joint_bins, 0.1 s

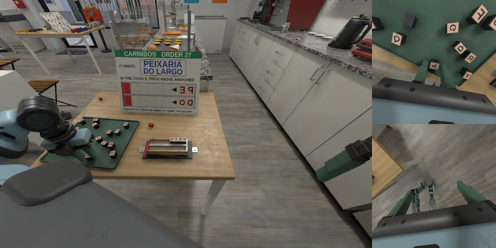R joints 138 52 -80 123 -68 104 -106, 400 -220 214, 0 0 -100, 0 -100 0, 110. L joints -24 66 58 137 80 -99 62, 280 462 30, 1 1 -100, 59 -81 0, 30. Torso joints 337. Base. Camera 211 33 439, 64 29 -71, 41 -91 0

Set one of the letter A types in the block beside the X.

128 128 128 128 128 128 128 255 128 129 128 128 128 128 128 30 128 128 128 128
